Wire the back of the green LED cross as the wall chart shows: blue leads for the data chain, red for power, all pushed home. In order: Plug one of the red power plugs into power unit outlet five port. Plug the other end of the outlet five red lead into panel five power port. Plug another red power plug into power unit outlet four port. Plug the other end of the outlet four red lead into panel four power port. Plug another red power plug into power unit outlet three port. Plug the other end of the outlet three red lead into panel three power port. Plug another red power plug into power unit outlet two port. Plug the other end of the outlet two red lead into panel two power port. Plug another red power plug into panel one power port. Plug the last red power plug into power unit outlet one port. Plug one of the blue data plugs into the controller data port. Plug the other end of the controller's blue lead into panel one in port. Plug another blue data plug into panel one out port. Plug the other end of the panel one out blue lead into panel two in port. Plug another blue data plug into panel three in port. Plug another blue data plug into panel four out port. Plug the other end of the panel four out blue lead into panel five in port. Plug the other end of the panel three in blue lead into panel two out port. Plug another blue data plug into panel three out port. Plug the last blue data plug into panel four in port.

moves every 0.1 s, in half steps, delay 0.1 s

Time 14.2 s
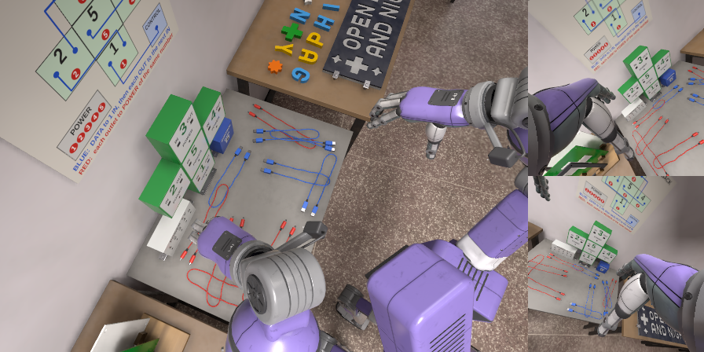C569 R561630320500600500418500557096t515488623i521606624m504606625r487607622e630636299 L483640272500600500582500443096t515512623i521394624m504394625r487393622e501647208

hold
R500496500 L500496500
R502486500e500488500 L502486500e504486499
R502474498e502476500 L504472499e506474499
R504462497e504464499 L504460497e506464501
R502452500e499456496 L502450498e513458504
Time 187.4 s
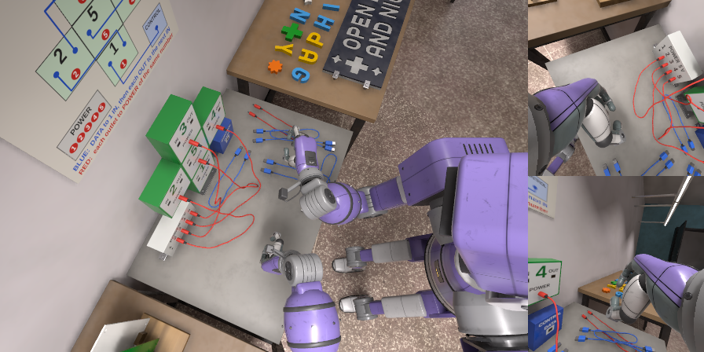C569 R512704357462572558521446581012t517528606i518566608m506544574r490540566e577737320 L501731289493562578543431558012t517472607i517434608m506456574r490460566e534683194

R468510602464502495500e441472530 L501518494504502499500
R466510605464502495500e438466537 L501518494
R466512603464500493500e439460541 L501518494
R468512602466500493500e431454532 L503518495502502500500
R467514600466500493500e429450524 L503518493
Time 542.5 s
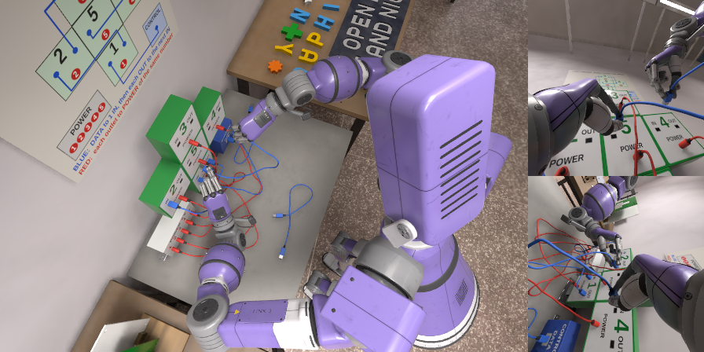C569 R478702361441577524448486416001t515536624i516560625m506545562r490543555e586679395 L455710335461495592499600505000t514464624i518443626m507455562r490457555e469689238

L487504505t505484495i500517494
Lt505489497i497512496
L500500500
Li501512496
Li502511496
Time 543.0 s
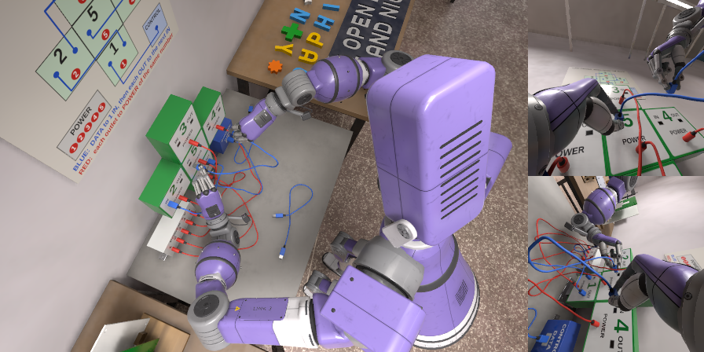C569 R478702361441577524448486416001t515536624i516560625m506545562r490543555e586679395 L452711336460495592499600505002t516465625i516442626m507455562r490457555e469690239

hold
hold
hold
Lt501488496
Rt504521492i503481493 L498500500
L493502504500502502500
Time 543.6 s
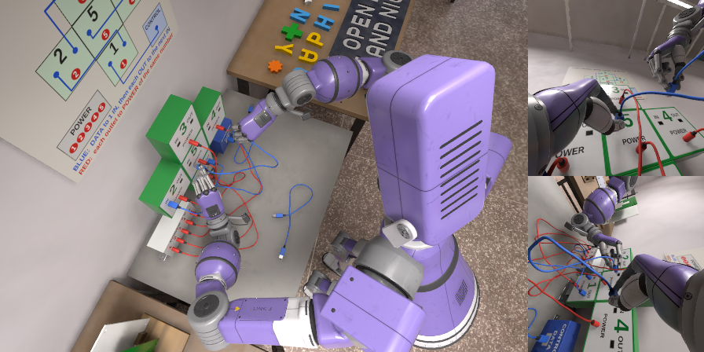C569 R478702361441577524448486416001t515536624i516560625m506545562r490543555e586679395 L452711336460495592499600505002t517465625i516442626m507455562r490457555e469689239

L489502508501502506500
L489500508
L493500506t500489497i502512496
L494500499
L495500495
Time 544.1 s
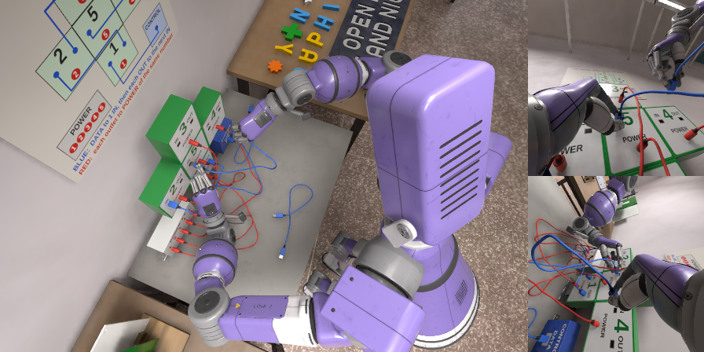C569 R478702361441577524448486416001t516537624i515561625m506545562r490543555e586679395 L450711337461493592497600506001t516465624i516442626m507455562r490457555e469690241

L496500493
L497500495
L498500502
L501500506
L502500508
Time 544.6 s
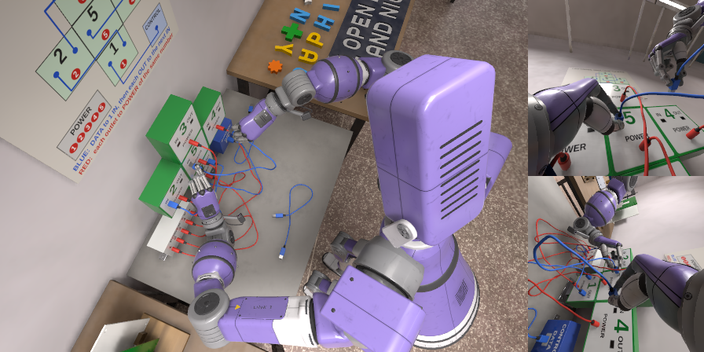C569 R478702361441577524448486416001t516537624i515561625m506545562r490543555e586679395 L449711337461493592497600506002t516465625i516442626m507455562r490457555e469690240

L502500508
L496500503
L493500497
Lt501487496i502513496
Lt501485495i502515495
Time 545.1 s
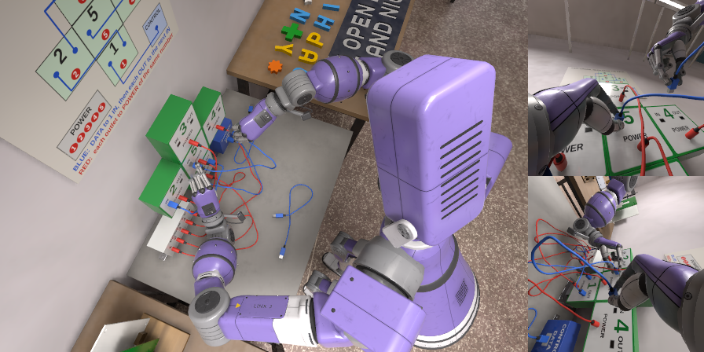C569 R478702361441577524448486416001t516537624i515561625m506545562r490543555e586679395 L449711337461493592497600506002t515465625i516442626m507455562r490457555e469690241

Lt501483494i502517494
Lt502481493i503519493
L496500501t503475490i505525489m500500501r500500501
Lt504468485i507532484
L495500503502500500500i506533483
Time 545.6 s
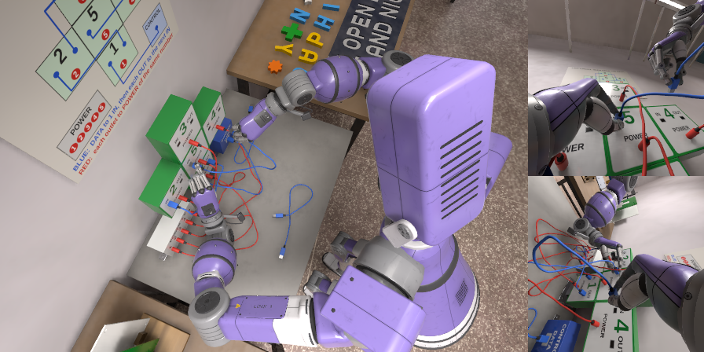C569 R478702361441577524448486416001t516537624i515561625m506545562r490543555e586679395 L449711337461493592497600506001t515464624i516442626m507455562r490457555e469690241

L487502507502500502500t504467484
Rt502520492i504480492 L481502508
L480502510501500504500
L480504510501500506500
L480506510504498509500t502469485i506534482
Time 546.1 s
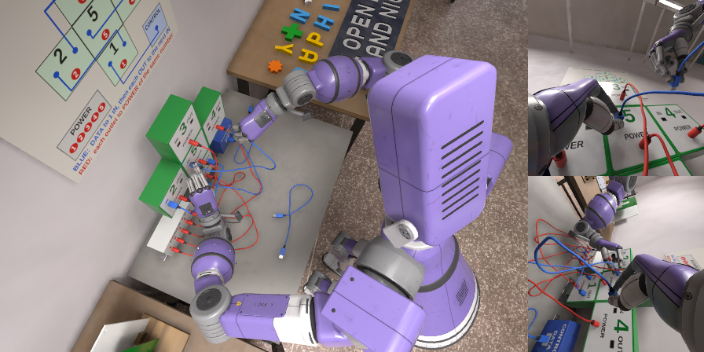C569 R479702361441577524448486416001t516537624i517561625m506545562r490543555e586679395 L447711338462492592495600507000t516463624i516442626m507455563r490457556e470691243

L480506510504498507500
L486502509500498500500
L486498509494498493500
L486496509493498487500
L485496507496500489500
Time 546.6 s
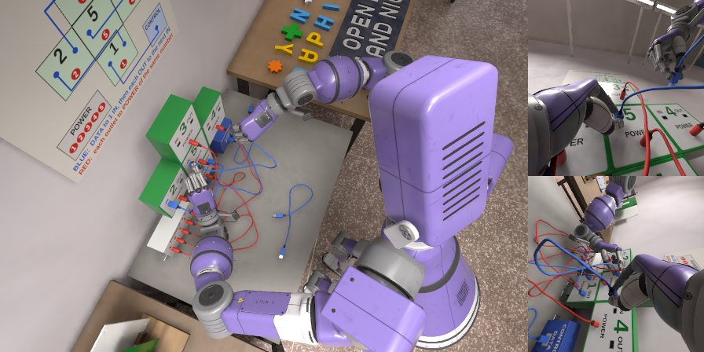C569 R479702361441577524448486416001t515537624i518561625m506545562r490543555e586679395 L446712339462490592493599508000t517463624i517442627m507455563r490457556e470692244

Rt504520492 L485500505500500498500
L485502505501498506500
L485502507501498506500
L486502509
L486502509500498500500
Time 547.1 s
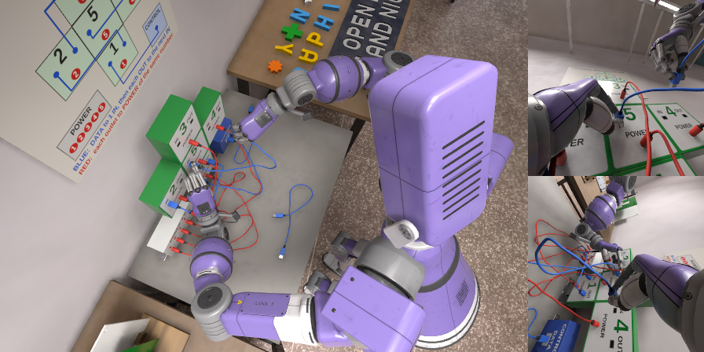C569 R479702361441577524448486416001t516537624i518561625m506545562r490543555e586679395 L446712339463491592494600508000t517463624i517442627m507455563r490457556e470692244

hold
hold
L495500503497498496500
L504496499496498493500
L504496499
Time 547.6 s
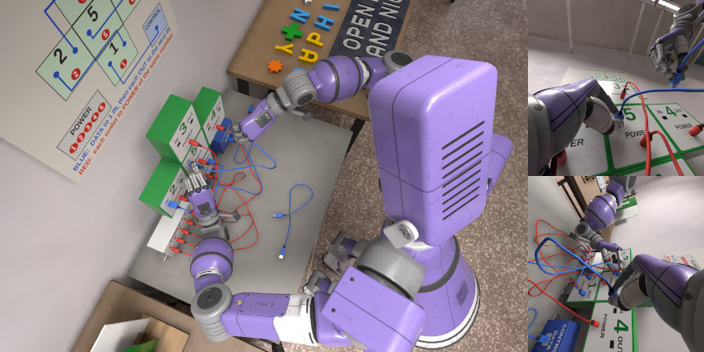C569 R479702361441577524448486416001t516537624i518561625m506545562r490543555e586679395 L446711338462492592496600507000t516463624i517442627m507455563r490457556e470692243

L502498500
Rt504520492 Lt504472487i506532484m500500499r500499499
Lt504469485i506534482
hold
Lt504472488i506530485
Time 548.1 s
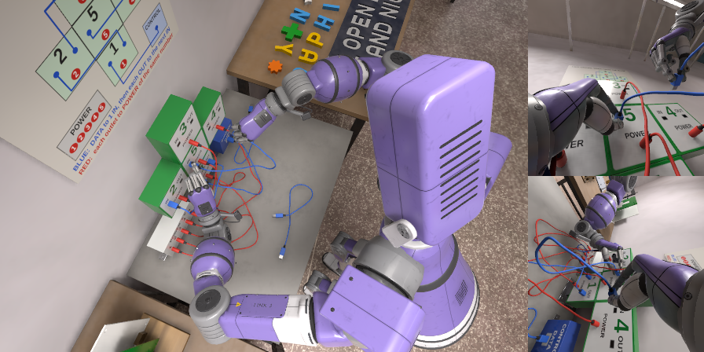C569 R478702361441577524448486416001t516537624i518561625m506545562r490543555e586679395 L446711338461493592497600506000t515463624i516442626m507455562r490456555e470691242

Lt503478491i504525489
Lt502485495i503518493
hold
Lt502481493i502521492
Rt505520492 Lt502483494i502517493
Lt502489497i502511497
Lt501498499i501503499
Lt500501500i500499500
Lt500501500i500499500
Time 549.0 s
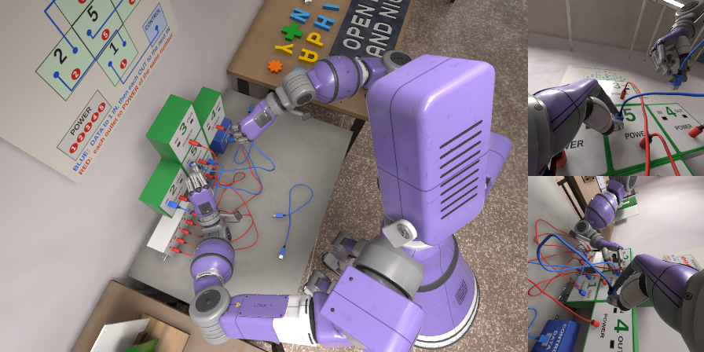C569 R478702361441577524448486416001t519536624i518561625m506545562r490543555e586679395 L446711338461493592497600506002t515465624i516442627m507455562r490456555e470691242

Lt500502500i500498500
Lt500502500i500498500
Lt500507500i499493499m500500502r500501503
Rt501520492 Li499493499m500501507r500503506
Lt500504500i499495499m500501505r500503506
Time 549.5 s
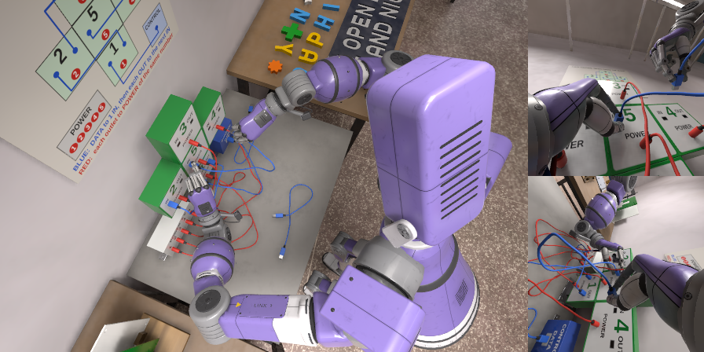C569 R478702361441577524448486416001t519536624i518561625m506545562r490543555e586679395 L446711338461493592497600506007t515469625i516438626m507455563r490456556e470691242

Lm499501507r500502507
L504500497m499500505e498494500
L509500486500500498500i500501500m499500505r500500504e496492491
R500500502502500500500 L519500474m500500502
R504500507504498499500 L529500463501500504500m500500502
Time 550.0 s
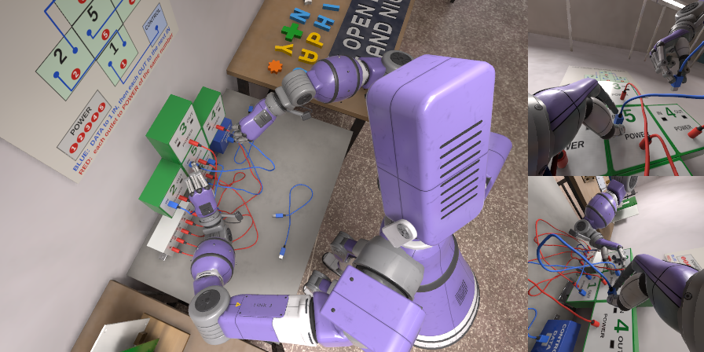C569 R478702361441577524448486416001t518537624i518561625m506545562r490543555e586679395 L447711337461493592498600506014t515473625i515433625m506456572r490460565e469690241

R510502518506494499500 L539494460506502511500
R520506539509490496500 L545490460515508524500
R526510558513486493500 L551486467520512537500
R524512569515484493500 L549484472523514542500
R513514563515484495500 L542484477520514539500e506512507
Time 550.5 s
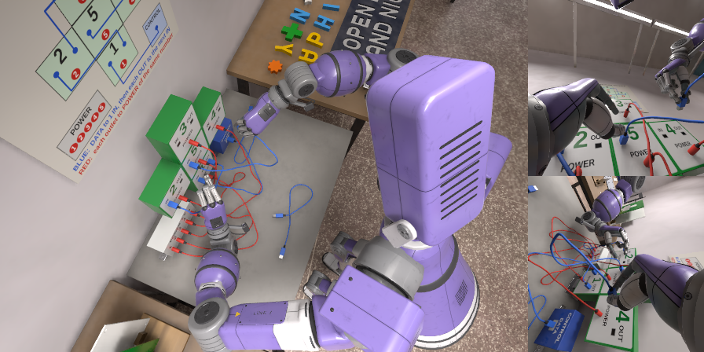C569 R482703369441577526454494412001t518537624i518561625m506545562r490543555e590678396 L458709327467480592483597515013t515473625i515433625m506457574r490460566e470691236

R490516551511488496500 L528490486514510528500e505510505
R465518538 L515494493507506515500
R449518529
R449516522
R460512516 L500500500500500502500
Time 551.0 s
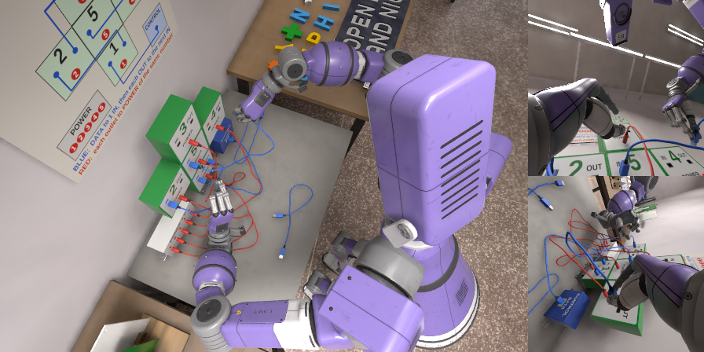C569 R477708382441577526461502408001t518537624i518561625m506545562r490543555e585679395 L465706324480465591465590527013t515473625i515434625m506457574r490460566e470692237

R476506511
R489502504502500502500
hold
hold
hold
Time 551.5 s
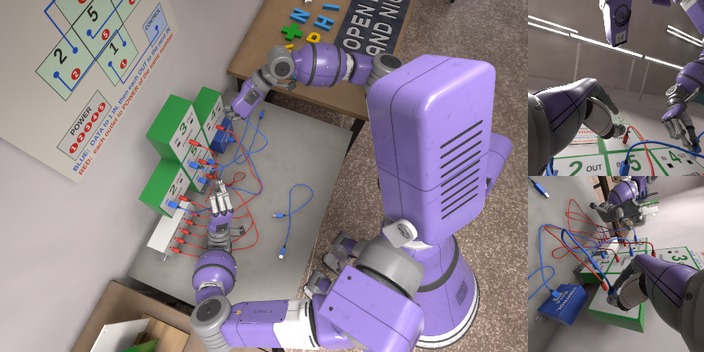C569 R471709384441576527461502408001t518537624i518561625m506545562r490543555e579680394 L465706324480464591464589527013t515473625i515434625m506457574r490460566e470692237

hold
hold
R496500503497500507500e507500503
R495500505495498513500
R493502506495498515500
R491500504496498513500
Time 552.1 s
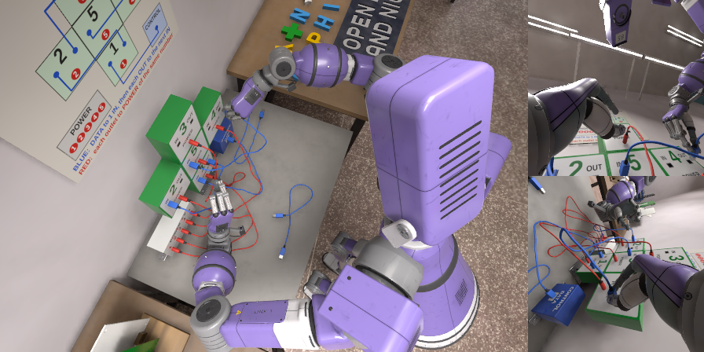C569 R471709385436573525462498407001t518537624i518561625m506545562r490543555e581680394 L465706324480464591464589527013t515473625i515434625m506457574r490460566e470692237

R491502504498500509500
R491500504
R494500501
R496498499t500520492i501479491
R496500503
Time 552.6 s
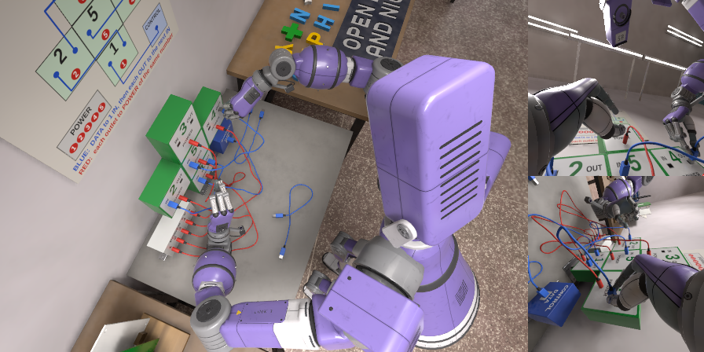C569 R469709385433570523462495407001t519537624i517561625m506545562r490543555e581683393 L465706324480464591464589527013t515473625i515434625m506457574r490460566e470692237

R498500509
R496500509
R493500506
hold
Rt498519493
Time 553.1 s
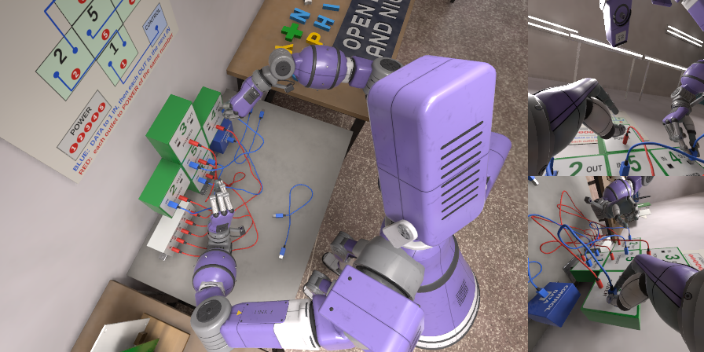C569 R468709385433570523463495407001t519537624i515561625m506545562r490543555e580683393 L465706324480464591464589527013t515473625i515434625m506457574r490460566e470692237

hold
hold
R505502503
R512502500
R510502498
R505500497
